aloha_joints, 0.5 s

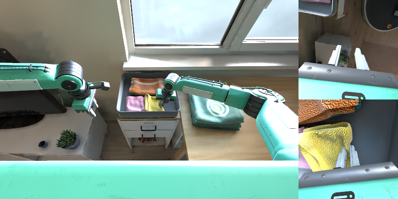R joints 61 29 -86 88 70 -70 59, 576 -78 779, 0 18 -98, 1 -98 -18, 9. L joints 101 59 -113 133 84 -76 -16, 416 247 974, 1 1 -100, -100 -1 -1, 36. Torso joints 679. Base. Head 0 54. Camera 127 0 1460, 58 0 -81, 0 -100 0
[1.769, 1.030, -1.980, 2.320, 1.468, -1.329, -0.281, 0.33, 1.056, 0.500, -1.500, 1.544, 1.215, -1.227, 1.034, 0.08, 0.679, 0.000, 0.000, 0.000, 0.000, 0.948]

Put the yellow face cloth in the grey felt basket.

[1.769, 1.030, -1.979, 2.320, 1.470, -1.329, -0.282, 0.33, 1.056, 0.495, -1.500, 1.545, 1.212, -1.229, 1.040, 0.04, 0.679, 0.000, 0.000, 0.000, -0.001, 0.948]
